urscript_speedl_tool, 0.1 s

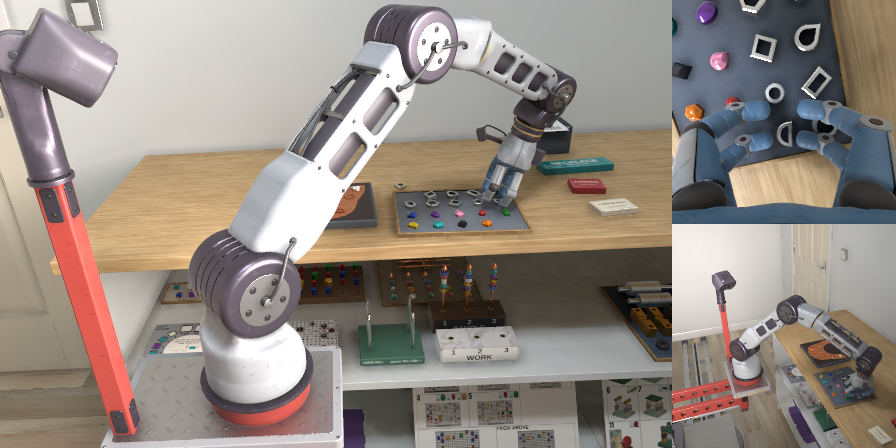R 308 500 1083, -33 94 8, 25 0 97, 25, tips 18 -20 130, 18 21 130, -18 20 131, -18 -20 131. Base. Camera 518, -2 45 89, 100 5 0

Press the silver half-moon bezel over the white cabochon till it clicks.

speedl(in_tool([0.000, -0.002, 0.005, 0.00, 0.00, 0.00]), a=5)
rq_move(240)
set_thumb([0.000, 0.022, 0.000])
set_index([0.000, 0.000, 0.000])
set_middle([0.000, 0.000, 0.000])
set_ring([0.000, 0.000, 0.000])
set_base([0.000, 0.000, 0.00])
